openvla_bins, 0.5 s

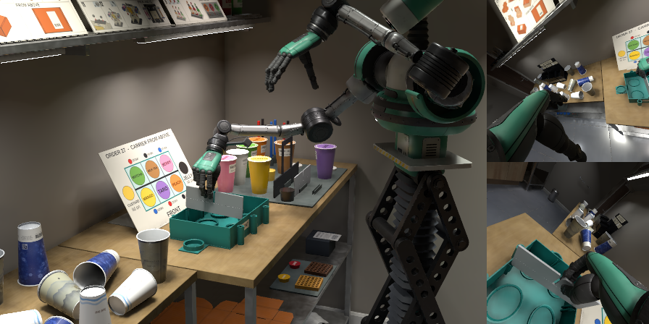R -111 103 2003, -7 98 20, -39 16 -91, 0, tips 14 39 124, 23 53 125, 6 52 125, -11 43 56, -22 42 51. L 124 -193 1566, 1 97 26, 99 -5 16, 96, tips 15 12 123, 21 -106 124, 4 -106 125, -13 -107 122, -28 -104 102. Base. Camera 754, -1 -97 -26

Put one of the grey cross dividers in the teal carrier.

128 148 133 125 130 122 1 128 128 128 128 128 128 128 128 128 128 128 128 128 128 128 128 128 128 128 128 128 255 128 128 128 128 128 128 128 128 128 128 128 128 128 128 128 128 128 128
